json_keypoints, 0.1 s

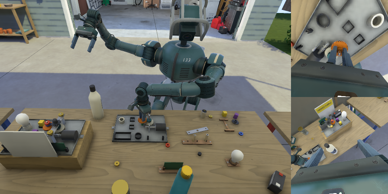R 425 -467 408, 72 7 -69, 10 -100 0, 110. L 430 -59 65, 0 0 -100, -49 -87 0, 18. Base. Camera 1009 275 743, -69 -38 -61, -49 87 2
{"right": {"points": [338.5, -475.8, 490.1, 419.2, -402.5, 408.1, 431.7, -531.9, 407.7]}, "left": {"points": [430.2, -59.8, 184.8, 420.5, -75.7, 64.7, 439.2, -42.8, 64.8]}, "base": [0.0, 0.0, 0.000]}

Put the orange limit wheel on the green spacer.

{"right": {"points": [338.8, -476.0, 489.9, 419.6, -402.7, 407.8, 432.0, -532.1, 407.4]}, "left": {"points": [430.9, -60.0, 184.8, 417.7, -82.6, 64.7, 443.8, -36.7, 64.9]}}
